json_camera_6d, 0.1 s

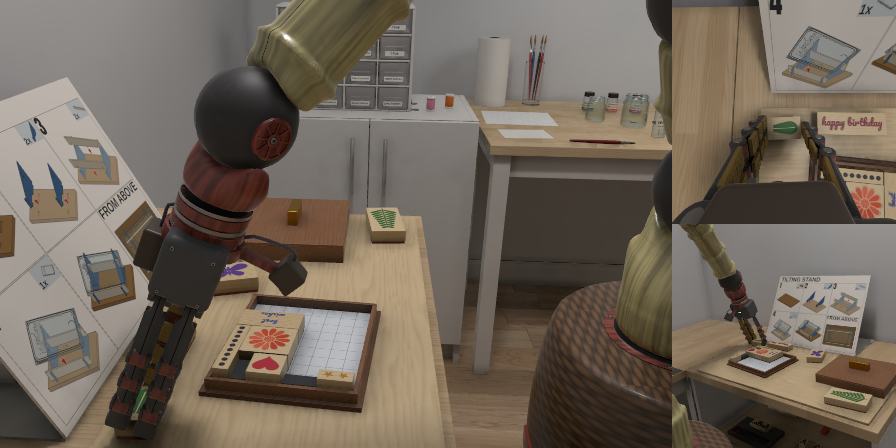R -176 155 633, -38 86 34, 2 -36 93, 52. Camera 1216, 1 -93 -36
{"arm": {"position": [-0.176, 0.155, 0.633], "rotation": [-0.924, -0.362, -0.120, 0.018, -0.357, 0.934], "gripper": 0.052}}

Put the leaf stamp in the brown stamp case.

{"arm": {"position": [-0.174, 0.148, 0.630], "rotation": [-0.924, -0.362, -0.121, 0.018, -0.357, 0.934], "gripper": 0.044}}
